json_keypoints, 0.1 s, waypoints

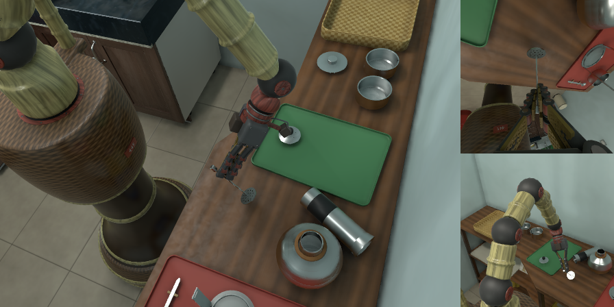R 523 -34 142, -37 -45 -81, 41 -86 29, 2. Base. Camera 766 -427 930, -27 47 -84, 94 31 -13
{"arm": {"points": [567.5, 20.2, 239.4, 518.1, -24.7, 139.0, 527.4, -44.0, 145.6]}, "base": [0.0, 0.0, 0.000]}

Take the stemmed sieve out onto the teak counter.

{"arm": {"points": [574.6, 17.6, 234.8, 517.5, -36.5, 143.6, 528.1, -52.7, 148.7]}, "base": [-0.1, -0.1, -0.001]}
